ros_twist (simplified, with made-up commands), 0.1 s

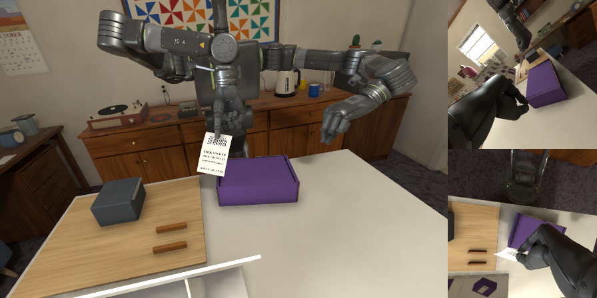R 458 -102 209, 63 -38 -68, -58 36 -74, 0, tips 15 39 124, 17 49 125, 6 45 63, -10 43 56, -22 42 51. L 501 196 165, 3 -34 -94, -7 94 -35, 0, tips 14 -39 125, 18 -50 125, 7 -43 73, -10 -40 64, -22 -39 58. Base. Camera 976 -146 458, -87 9 -49, 16 98 -10

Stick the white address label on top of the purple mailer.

right_twist: {linear: {x: -0.001, y: 0.184, z: -0.027}, angular: {x: -0.03, y: -0.06, z: 0.67}}
right_gripper: {position: 0.000}
right_thumb: {thumb_x: 0.000, thumb_y: 0.000, thumb_z: 0.000}
right_index: {index_x: 0.000, index_y: 0.000, index_z: 0.000}
right_middle: {middle_x: 0.000, middle_y: 0.000, middle_z: 0.000}
right_ring: {ring_x: 0.000, ring_y: 0.000, ring_z: 0.000}
right_little: {little_x: 0.000, little_y: 0.000, little_z: 0.000}
left_twist: {linear: {x: 0.000, y: 0.000, z: 0.000}, angular: {x: 0.00, y: 0.00, z: 0.00}}
left_gripper: {position: 0.000}
left_thumb: {thumb_x: 0.000, thumb_y: 0.000, thumb_z: 0.000}
left_index: {index_x: 0.000, index_y: 0.000, index_z: 0.000}
left_middle: {middle_x: 0.000, middle_y: 0.000, middle_z: 0.000}
left_ring: {ring_x: 0.000, ring_y: 0.000, ring_z: 0.000}
left_little: {little_x: 0.000, little_y: 0.000, little_z: 0.000}
cmd_vel: {linear: {x: 0.000, y: 0.000}, angular: {z: 0.00}}
